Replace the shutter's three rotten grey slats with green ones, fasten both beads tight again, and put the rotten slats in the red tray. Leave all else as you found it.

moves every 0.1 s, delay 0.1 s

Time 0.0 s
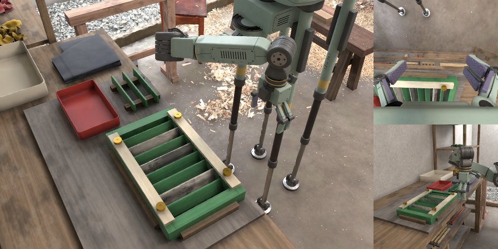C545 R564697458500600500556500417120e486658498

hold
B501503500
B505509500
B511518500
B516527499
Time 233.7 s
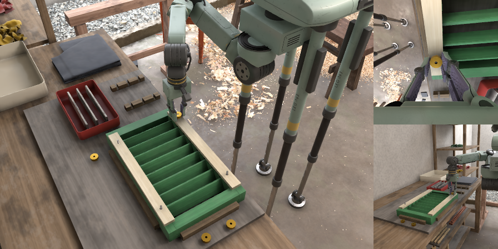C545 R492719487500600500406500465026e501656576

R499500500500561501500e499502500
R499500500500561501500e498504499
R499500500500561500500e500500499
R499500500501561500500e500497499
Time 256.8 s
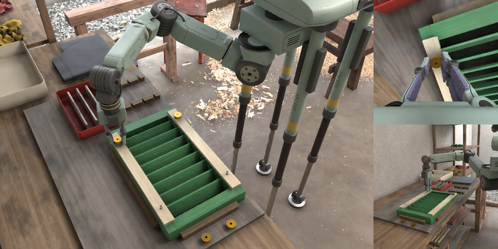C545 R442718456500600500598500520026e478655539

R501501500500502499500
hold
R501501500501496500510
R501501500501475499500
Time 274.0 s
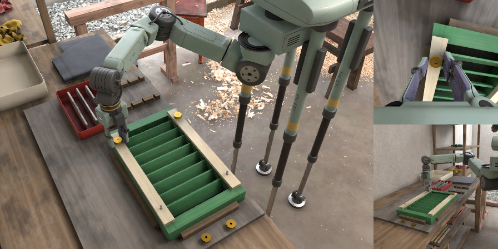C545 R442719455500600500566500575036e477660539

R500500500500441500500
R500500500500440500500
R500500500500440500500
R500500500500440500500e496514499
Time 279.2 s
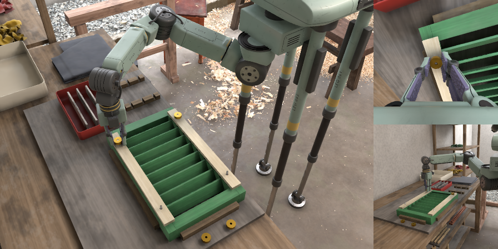C545 R442720456500600501596499529026e477659539

R500498498500506500500
R500498498
hold
R500498498499500500513
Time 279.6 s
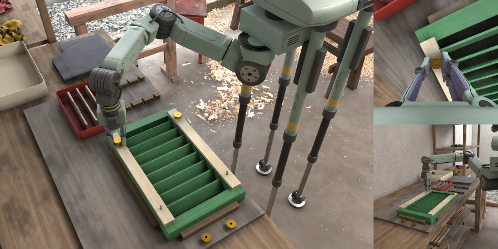C545 R442720456500600501599499516025e477658538

hold
hold
hold
hold
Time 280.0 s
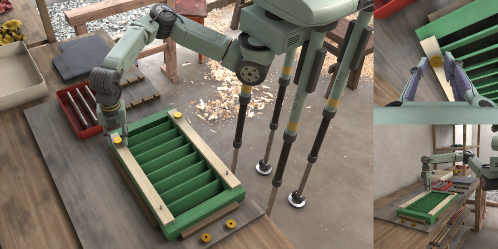C545 R442719455500600501599500516038e477658538

hold
R501493500500493500500
R501486500500485500500
R503486497500482500500
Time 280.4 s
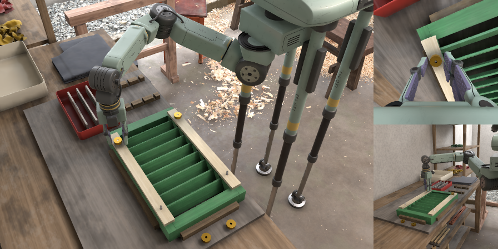C545 R442718455500600500598500520038e477657538

R508490492500481500500
R516494481500474500500
R525496471500465500500
R532498464500459500500
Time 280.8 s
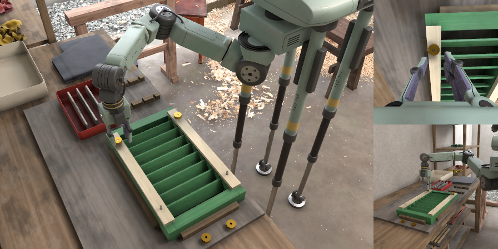C545 R446713451500600500587500550038e477657536

R535500461500456500500
R536500459500455500500e492510468
R536500459500455499500
R537500459500455499500
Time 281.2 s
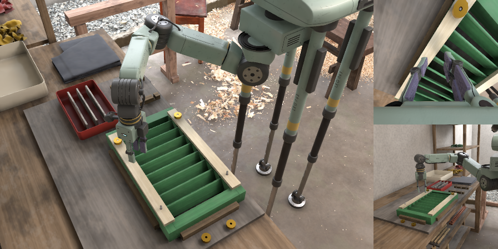C545 R462713433500600501532499595038e474659524

R537500459499456500500
R536500460499456500500
R536500459500455500500
R536500459500455500500
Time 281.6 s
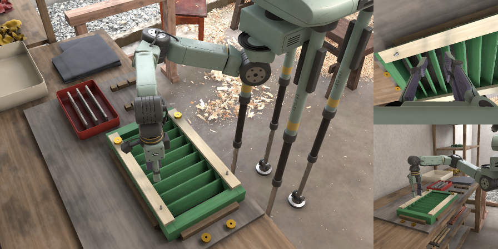C545 R478713415500600501466499594038e473662507

R537500459499455499500
R537500460499455499500
R536500460499456500500
R536502459499454500500
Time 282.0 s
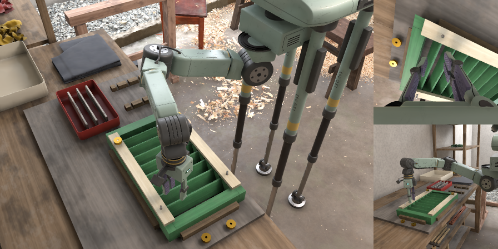C545 R494713398500600501414500552038e476665487

R536504460499452500500
R533510463499449500500
R528517468499447500500
R519525477500450500500
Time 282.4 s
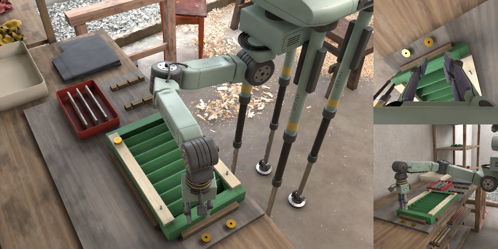C545 R509716381500600500402500481038e484668469

R512529486500455500500
R506526494499466500500
R502519498499478500500
R499509500499490500500
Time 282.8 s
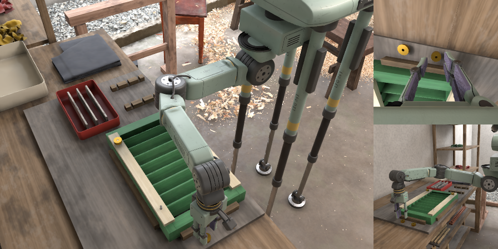C545 R514727376500600501429500430038e487675461

hold
hold
R500499500500500500500
R500500500
hold
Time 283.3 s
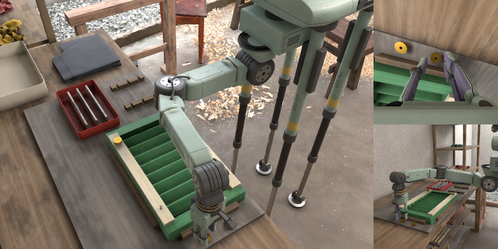C545 R514728376500600500433500426038e487676462

hold
R500506500
R500512500
R500514500
R500511499500500500462
